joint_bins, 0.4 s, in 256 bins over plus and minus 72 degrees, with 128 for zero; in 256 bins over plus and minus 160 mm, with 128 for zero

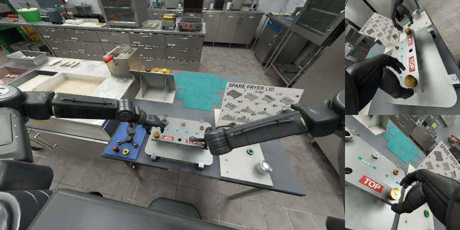R joints 101 30 -127 132 41 -79 124, 421 -97 940, 0 -1 -100, 99 -16 0, 48, tips 12 9 104, 20 69 105, 5 70 105, -8 34 55, -18 33 50. L joints 99 60 -124 121 82 -28 -3, 427 155 939, 1 0 -100, -44 90 0, 48, tips 13 -9 104, 20 -70 105, 5 -70 105, -8 -33 54, -18 -34 48. Torso joints 770. Base. Camera 131 15 1437, 64 12 -76, 18 -98 0

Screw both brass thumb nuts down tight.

128 128 128 128 128 128 128 151 128 128 128 128 128 128 128 128 128 128 128 128 128 128 128 128 128 128 128 127 128 129 153 128 128 128 128 128 128 128 128 128 128 128 128 128 128 129 128 128 128 128
